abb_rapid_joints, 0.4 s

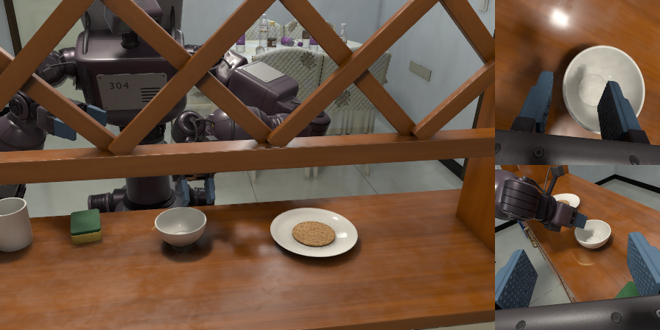R joints 44 27 -1 143 -122 70 0, 542 -82 235, 52 84 -16, 85 -52 3, 94. L joints 72 58 -50 125 29 -92 -91, 667 162 93, 72 8 -69, 22 -97 12, 48. Torso joints 151. Camera 1603 134 629, -89 13 -44, 14 99 1
T_ROB_R: MoveAbsJ [44.1,27.0,-1.0,142.9,-122.0,69.9,-0.2], vmax, fine, tool0;
T_ROB_R: g_MoveTo 94.0;
T_ROB_L: MoveAbsJ [72.3,57.7,-50.5,125.3,29.3,-92.3,-91.1], vmax, fine, tool0;
T_ROB_L: g_MoveTo 48.4;
Set_torso [151.4];

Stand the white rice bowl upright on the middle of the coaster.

T_ROB_L: MoveAbsJ [69.6,57.2,-52.5,119.8,25.8,-85.7,-92.2], vmax, fine, tool0;
T_ROB_L: g_MoveTo 38.4;
